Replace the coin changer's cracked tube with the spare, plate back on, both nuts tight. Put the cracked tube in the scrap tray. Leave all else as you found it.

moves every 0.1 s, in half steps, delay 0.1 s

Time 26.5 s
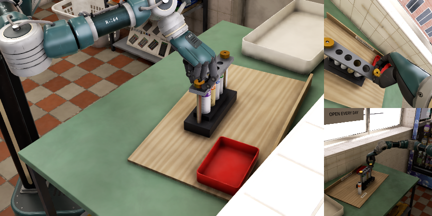C538 R517641462499600500591501458020t517529624i524564625m506564625r490540559l479539554e420600440

R498500499501400498500
R498500499501404498500
R498500499503406499500r500501499l500501499
R500500500503406499500
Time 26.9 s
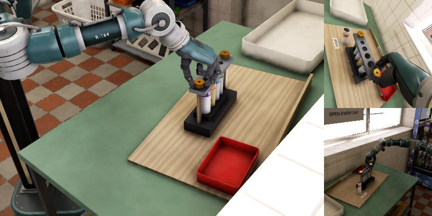C538 R517641462499600499597501525020t516529624i524564625m506564625r490541557l479540552e414599437

R500500500503414499500
R499500502501424498500t498515495r499501499
R499500502501450498500
hold
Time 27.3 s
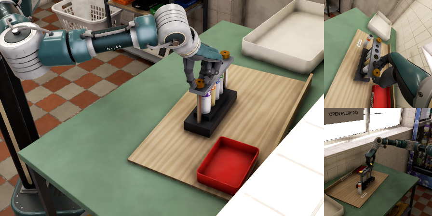C538 R517641462500600500569500572020t516528624i524563625m507564625r490542556l478541551e420602440

hold
R499498502500498500500
hold
Rt497515496i499494499
